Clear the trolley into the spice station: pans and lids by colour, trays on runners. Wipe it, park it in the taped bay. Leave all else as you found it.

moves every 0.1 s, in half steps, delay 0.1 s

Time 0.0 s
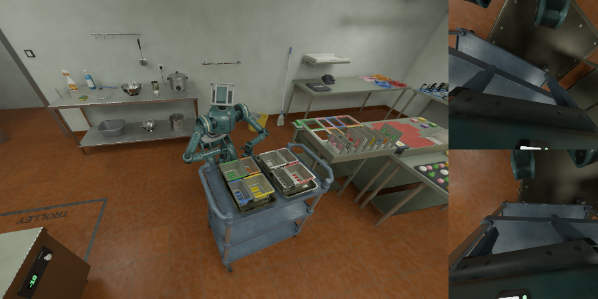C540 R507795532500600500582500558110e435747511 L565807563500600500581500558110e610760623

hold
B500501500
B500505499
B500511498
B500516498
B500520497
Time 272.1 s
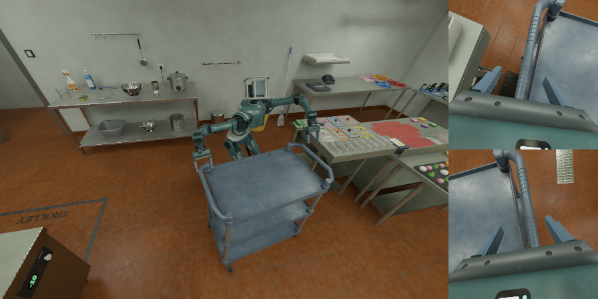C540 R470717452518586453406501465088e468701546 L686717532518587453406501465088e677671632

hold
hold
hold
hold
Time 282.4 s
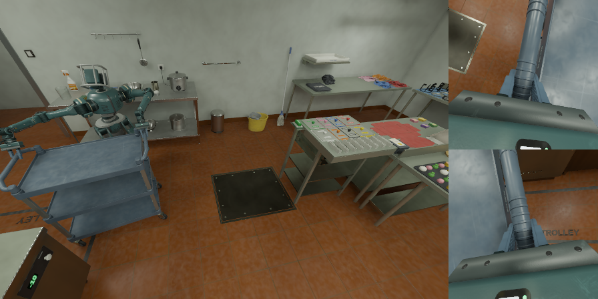C540 R111747499518587454407500464031e106711598 L327746579518587453407500464031e319683678

B495491499
B494489498
B494488498
B493486498
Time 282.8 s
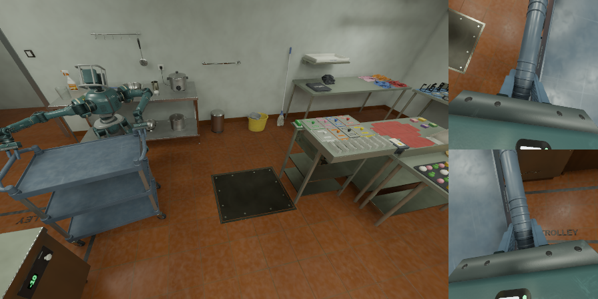C540 R107747498518587454407500464031e102711597 L323746577518587453407500464031e315683676

B492484498
B491482498
B490480498
B490479498
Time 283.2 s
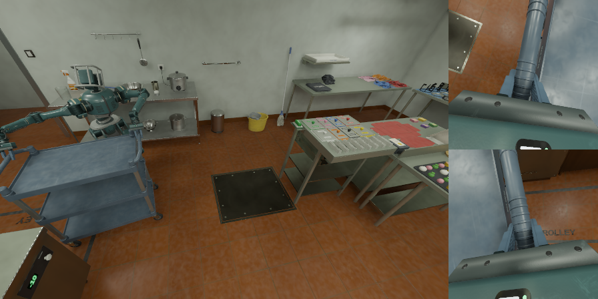C540 R098747496518587454406501465031e094711594 L315746573518587453406500465031e308683672

B489477497
B488475497
B487474497
B486472496
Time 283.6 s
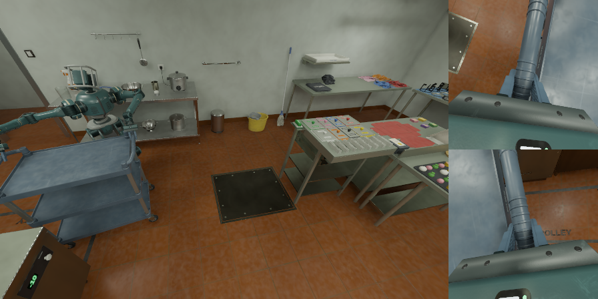C540 R086747492517587454406501466031e083711591 L304746567517587453406500465031e298683666

B485471496
B485470496
B484468496
B483467496
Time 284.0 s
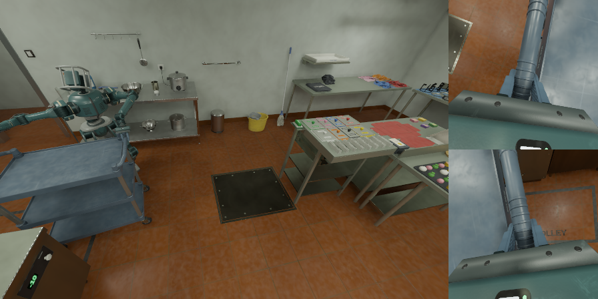C540 R069747486517587454406501467031e065711584 L288746559517587453406500467031e281683657

B483466496
B482465496
B482464495
B482463495
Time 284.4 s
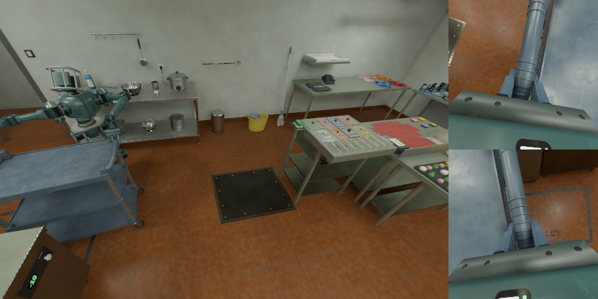C540 R051747480516587453405501468031e048711579 L271746551516587453405500468031e265683649

B481463495
B481463495
B480461495
B480461495
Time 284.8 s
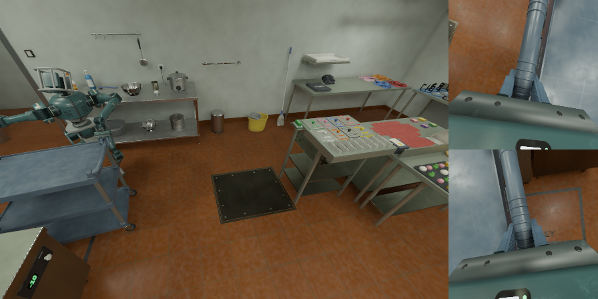C540 R034747475516587453405501469031e034711574 L254746542515587453405500469031e252683642

B480461495
B480461495
B480460495
B480460495
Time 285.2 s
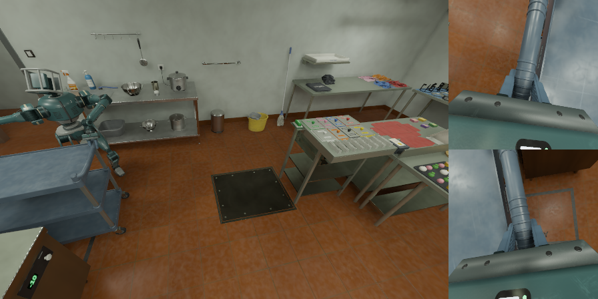C540 R013747469515587453404501471031e015711569 L234746533515587452404500470031e233683633

B480461495
B480461495
B481461495
B481462495
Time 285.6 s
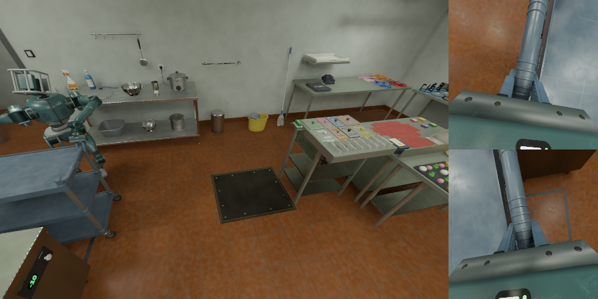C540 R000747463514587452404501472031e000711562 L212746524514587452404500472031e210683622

B481462495
B481462495
B481463495
B482465496
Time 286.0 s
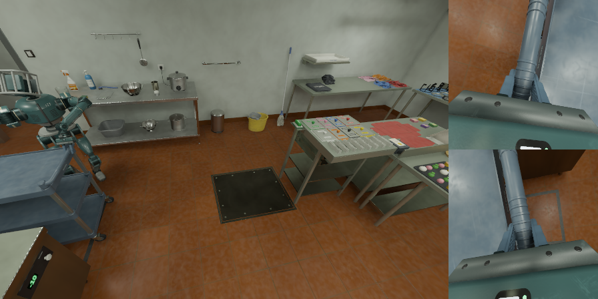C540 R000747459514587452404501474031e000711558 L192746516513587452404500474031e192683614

B483465496
B483466496
B483467496
B484468496
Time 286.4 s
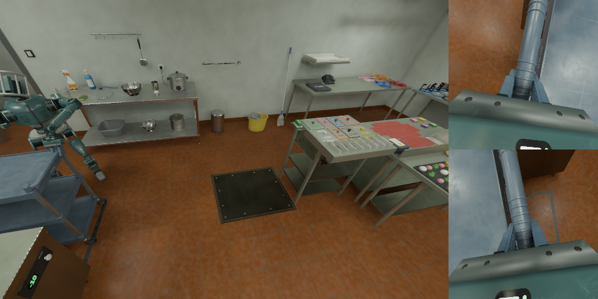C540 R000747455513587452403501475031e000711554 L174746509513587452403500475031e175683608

B485469496
B485471496
B486473496
B487474497
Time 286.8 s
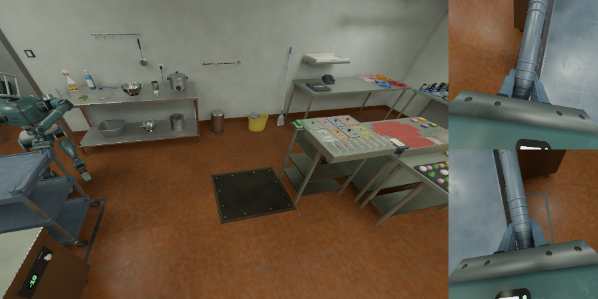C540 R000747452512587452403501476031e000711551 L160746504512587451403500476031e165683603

B488475497
B489477497
B489479497
B490480498
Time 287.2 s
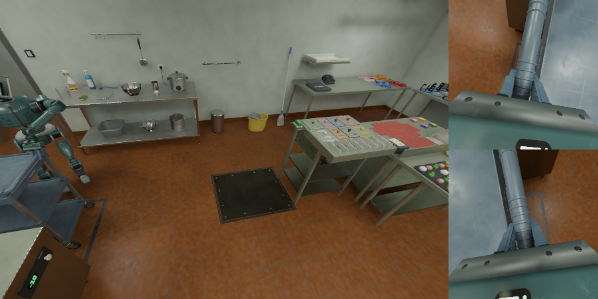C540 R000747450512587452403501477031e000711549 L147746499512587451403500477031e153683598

B491482498
B492484498
B493486498
B494487498
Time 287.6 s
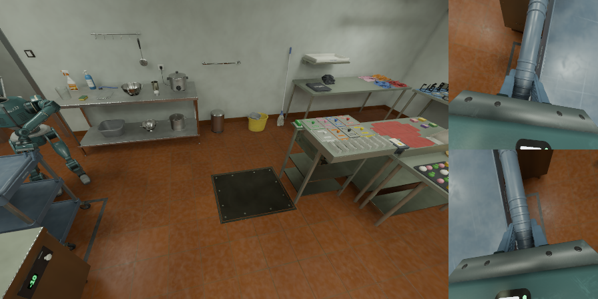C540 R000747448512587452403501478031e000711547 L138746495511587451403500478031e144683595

B495490499
B496492499
B497494499
B498496499
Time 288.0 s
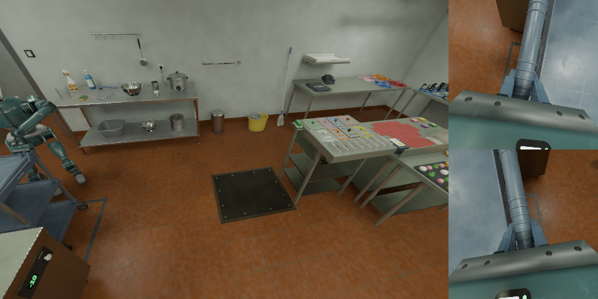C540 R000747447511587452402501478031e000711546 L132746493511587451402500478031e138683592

B498497500
hold
hold
hold
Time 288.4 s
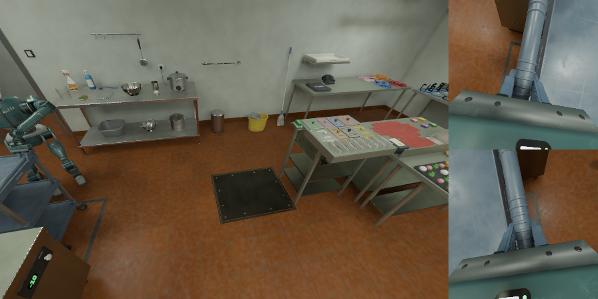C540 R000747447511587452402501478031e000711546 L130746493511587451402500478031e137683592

R500500500500500500535 L500500500500500500535
hold
hold
hold
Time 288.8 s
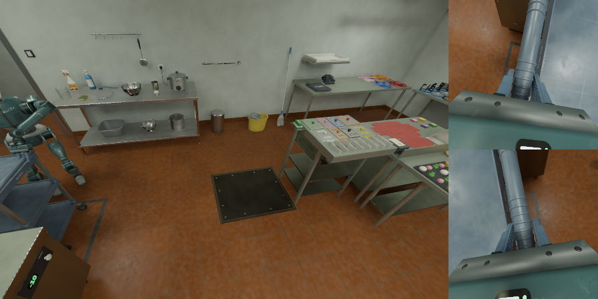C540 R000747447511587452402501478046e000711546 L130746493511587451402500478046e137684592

hold
hold
R499496503 L499496503
R497470514 L497470514
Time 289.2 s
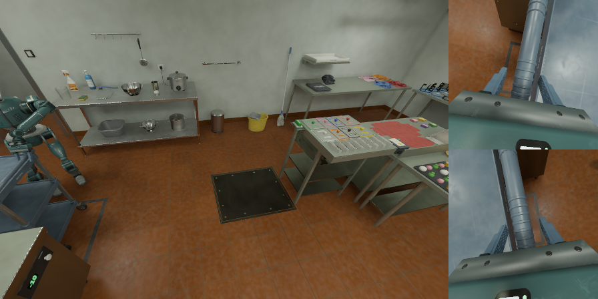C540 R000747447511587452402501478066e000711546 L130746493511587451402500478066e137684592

R493440526 L495438525
R487426532 L489424531
R483424532e497482514 L483424532
R470426534e498484508 L471428536
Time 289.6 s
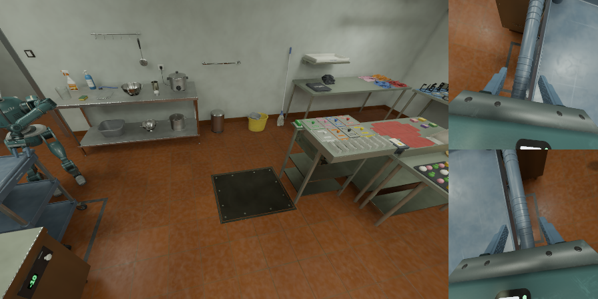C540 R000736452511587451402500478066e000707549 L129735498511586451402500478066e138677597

R456430538 L456428538
R447434539 L448430538
R446440537 L446438537
R463462524 L464462526
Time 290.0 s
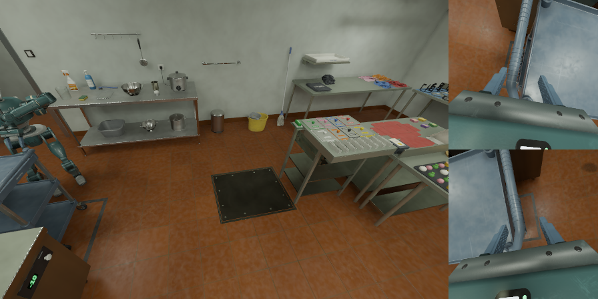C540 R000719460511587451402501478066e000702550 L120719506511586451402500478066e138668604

R485486510 L485486510
L497498499
R500500500
hold
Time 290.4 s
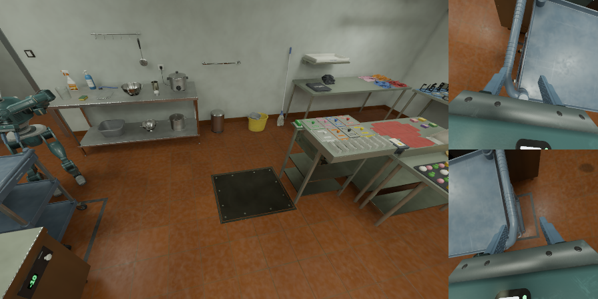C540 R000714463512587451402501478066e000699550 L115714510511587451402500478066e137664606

hold
hold
hold
hold
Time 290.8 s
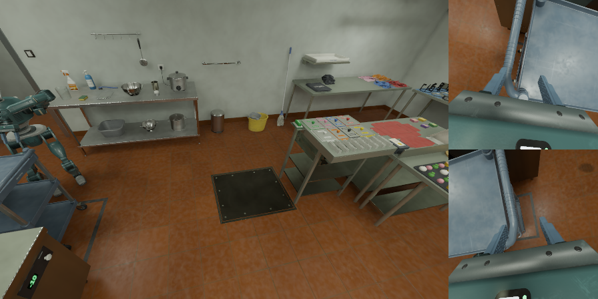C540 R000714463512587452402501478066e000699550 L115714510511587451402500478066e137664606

hold
hold
hold
hold
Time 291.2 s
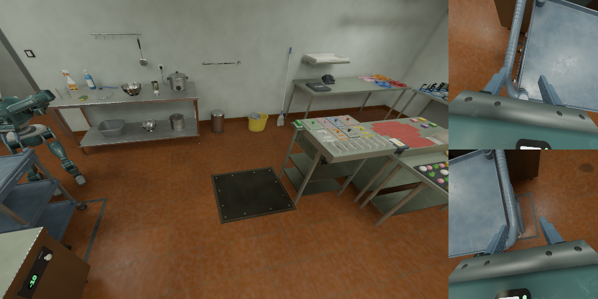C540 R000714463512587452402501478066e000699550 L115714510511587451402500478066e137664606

done
